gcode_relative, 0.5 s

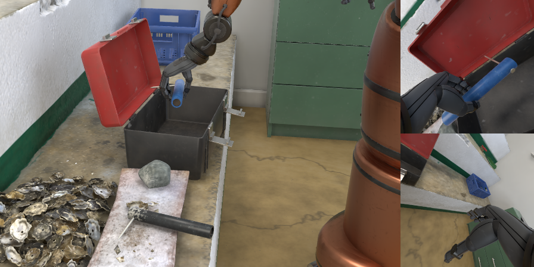R 399 -162 395, 0 0 -100, 100 0 0, 81, tips 13 -10 103, 18 89 104, 3 90 105, -11 90 102. L 509 425 195, 7 -13 -99, -64 -76 6, 21, tips 13 -21 104, 18 -54 105, 3 -54 105, -11 -55 102. Camera -572 1277 667, 70 -60 -39, -64 -76 3

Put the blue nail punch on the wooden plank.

T2 G91 G1 X-56.8 Y26.3 Z6.1 A-0.1 B-0.2 C19.4 S5.9
